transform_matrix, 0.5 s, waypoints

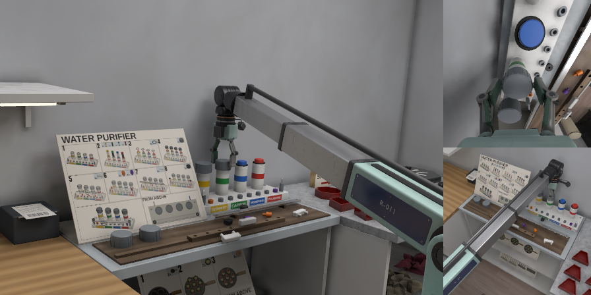R 992 -180 143, 0 0 -100, -97 -25 0, 64. Base. Camera -327 943 495, 75 -64 -17, -64 -77 6
matrix: 0.250 -0.968 -0.001 0.992 -0.968 -0.250 0.001 -0.180 -0.002 0.000 -1.000 0.143; gripper: 0.064
base: 0.000 0.000 0.000

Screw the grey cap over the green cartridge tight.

matrix: -0.029 -1.000 -0.001 0.992 -1.000 0.029 0.002 -0.181 -0.002 0.001 -1.000 0.144; gripper: 0.021
base: -0.001 0.000 0.000
